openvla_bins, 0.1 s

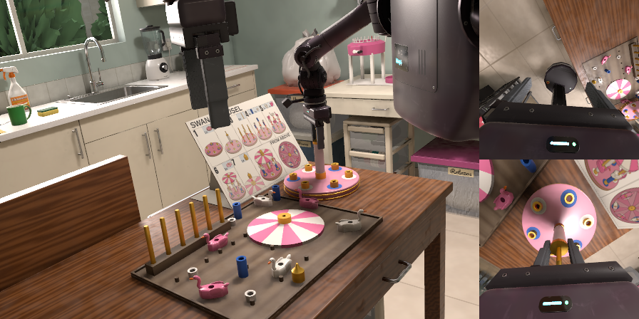R 247 -51 1474, 13 94 31, -18 -28 94, 33. L -37 -62 550, 13 94 31, -26 -27 93, 110. Base. Camera 586, -13 -94 -31

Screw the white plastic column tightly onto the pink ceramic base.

128 128 128 133 168 141 58 128 128 128 128 128 128 255 128 128 128
